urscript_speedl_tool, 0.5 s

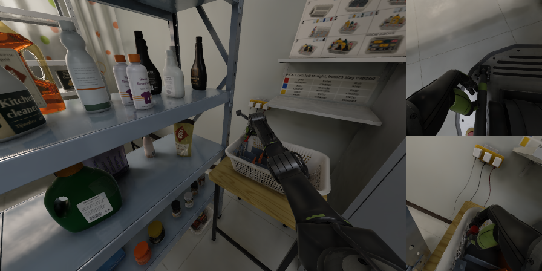R 277 423 757, -19 95 23, 63 -6 77, 12, tips 15 33 125, 23 59 124, 6 61 125, -10 43 56, -22 42 51. L -179 967 -141, 57 82 -4, 73 -52 -44, 17, tips 15 -30 124, 23 -62 125, 6 -63 125, -10 -41 66, -21 -39 60. Base. Head -29 29. Camera 1286, 0 48 88, 100 0 0

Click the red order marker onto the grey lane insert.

speedl(in_tool([0.002, -0.002, 0.002, 0.00, 0.00, 0.00]), a=5) # right
rq_move(254) # right
set_thumb([0.000, 0.000, 0.000]) # right
set_index([0.000, 0.000, 0.000]) # right
set_middle([0.000, 0.000, 0.000]) # right
set_ring([0.000, 0.000, 0.000]) # right
set_little([0.000, 0.000, 0.000]) # right
speedl(in_tool([0.000, 0.000, 0.000, 0.00, 0.00, 0.00]), a=5) # left
rq_move(209) # left
set_thumb([0.000, 0.000, 0.000]) # left
set_index([0.000, 0.000, 0.000]) # left
set_middle([0.000, 0.000, 0.000]) # left
set_ring([0.000, 0.000, 0.000]) # left
set_little([0.000, 0.000, 0.000]) # left
set_base([0.000, 0.000, 0.000])
set_head([0.00, 0.00])
